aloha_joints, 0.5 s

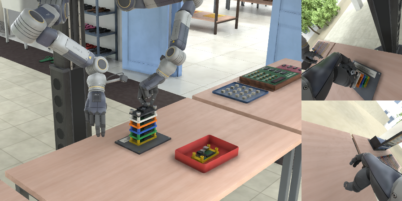R joints 48 88 -131 109 35 -72 129, 437 -279 968, 0 0 -100, 73 -68 0, 57, tips 15 11 124, 24 83 125, 7 83 125, -10 40 66, -22 39 59. L joints 20 94 -137 87 -24 39 73, 365 47 961, 1 0 -100, 56 83 0, 8, tips 14 -33 124, 24 -56 125, 7 -58 125, -10 -43 56, -22 -42 51. Torso joints 733. Base. Camera 1613 -1261 1686, -64 68 -37, 72 69 1
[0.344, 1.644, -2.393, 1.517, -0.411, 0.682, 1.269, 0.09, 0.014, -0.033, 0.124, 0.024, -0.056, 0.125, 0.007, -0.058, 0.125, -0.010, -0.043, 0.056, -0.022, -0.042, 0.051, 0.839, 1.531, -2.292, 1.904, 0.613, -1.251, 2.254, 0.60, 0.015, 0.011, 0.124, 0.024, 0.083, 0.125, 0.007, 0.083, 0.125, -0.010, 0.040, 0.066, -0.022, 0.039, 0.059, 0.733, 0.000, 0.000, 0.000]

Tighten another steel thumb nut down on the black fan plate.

[0.044, 1.530, -2.239, 1.196, -0.816, 1.375, 0.736, 0.00, 0.015, -0.046, 0.120, 0.023, -0.051, 0.124, 0.006, -0.051, 0.123, -0.010, -0.043, 0.056, -0.022, -0.042, 0.051, 0.840, 1.535, -2.289, 1.908, 0.617, -1.252, 2.253, 0.60, 0.015, 0.010, 0.124, 0.024, 0.083, 0.125, 0.006, 0.083, 0.125, -0.010, 0.040, 0.066, -0.021, 0.039, 0.059, 0.731, 0.000, 0.000, 0.000]
